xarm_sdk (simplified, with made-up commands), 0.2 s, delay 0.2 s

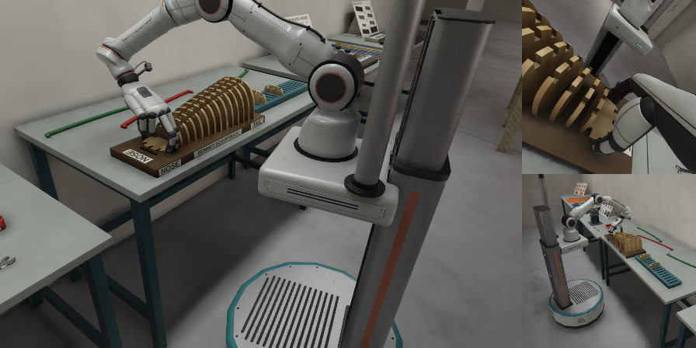R 612 -19 850, -1 0 -100, -97 24 1, 109, tips 21 2 177, 34 133 179, 9 129 178, -14 58 81, -31 59 74. Base. Camera -56 873 1381, 27 -81 -51, -93 -35 6
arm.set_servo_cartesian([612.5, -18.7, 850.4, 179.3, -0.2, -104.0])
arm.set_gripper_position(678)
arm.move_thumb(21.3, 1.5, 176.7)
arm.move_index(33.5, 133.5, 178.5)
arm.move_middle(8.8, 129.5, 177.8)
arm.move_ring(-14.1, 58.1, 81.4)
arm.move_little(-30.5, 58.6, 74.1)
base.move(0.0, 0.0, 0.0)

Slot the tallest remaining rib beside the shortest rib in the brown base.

arm.set_servo_cartesian([613.1, -14.3, 849.5, 179.3, -0.2, -104.1])
arm.set_gripper_position(583)
arm.move_thumb(21.7, 13.1, 177.5)
arm.move_index(33.3, 129.5, 179.2)
arm.move_middle(8.8, 123.7, 177.8)
arm.move_ring(-14.2, 60.2, 80.0)
arm.move_little(-30.1, 58.9, 73.1)
